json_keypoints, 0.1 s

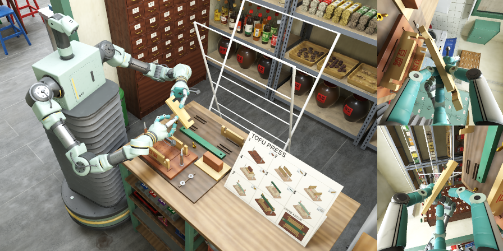R 567 60 212, 8 99 -12, -64 -4 -77, 39, tips 0 -28 147, 24 14 146, -24 14 147. L 548 143 220, 41 -89 -22, 64 11 76, 6, tips 0 19 146, 6 -4 146, -5 -4 146. Base. Camera 1169 -868 1243, -35 63 -69, 87 49 1
{"right": {"points": [557.0, -58.5, 226.1, 585.6, 61.5, 234.7, 547.6, 59.1, 189.1], "thumb": [0.0, -27.6, 146.7], "index": [24.0, 14.3, 146.3], "middle": [-23.8, 13.5, 146.5]}, "left": {"points": [499.1, 249.7, 246.6, 556.2, 144.8, 229.9, 539.8, 142.0, 210.5], "thumb": [0.0, 19.1, 146.3], "index": [5.9, -3.6, 146.0], "middle": [-5.1, -3.9, 146.4]}, "base": [0.0, 0.0, 0.000]}

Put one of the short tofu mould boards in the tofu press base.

{"right": {"points": [557.0, -55.6, 226.1, 585.3, 64.3, 234.3, 548.0, 61.9, 189.3], "thumb": [0.0, -26.6, 146.7], "index": [24.0, 14.5, 146.2], "middle": [-22.9, 13.0, 146.5]}, "left": {"points": [498.8, 249.9, 247.2, 555.5, 144.8, 230.0, 539.6, 142.2, 211.2], "thumb": [0.0, 5.8, 139.7], "index": [-10.3, 6.0, 134.7], "middle": [12.6, 7.1, 133.5]}}
